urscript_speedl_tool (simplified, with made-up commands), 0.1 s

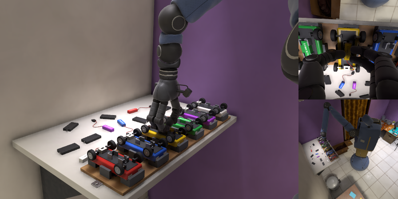R 68 364 811, 0 100 0, -64 0 -77, 11, tips 0 -19 159, 15 14 160, -15 14 160. Base. Camera 1231, 1 31 95, 100 -3 0

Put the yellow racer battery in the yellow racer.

speedl(in_tool([0.002, -0.007, -0.014, 0.00, 0.00, 0.00]), a=5)
rq_move(255)
set_thumb([0.000, -0.030, 0.010])
set_index([0.000, 0.021, 0.006])
set_middle([0.000, 0.032, 0.008])
set_base([0.000, 0.000, 0.00])
